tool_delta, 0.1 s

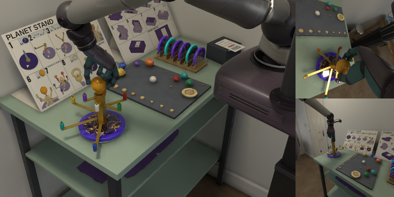R -155 577 947, -25 97 -5, 95 25 19, 45, tips 16 19 124, 24 78 126, 6 79 126, -10 43 56, -22 41 51. Base. Camera 764, 0 56 83, 100 0 0

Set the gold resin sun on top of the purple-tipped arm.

R500499501499496488513t500490500i500507500m500507500r500499502l500499502 B500500500
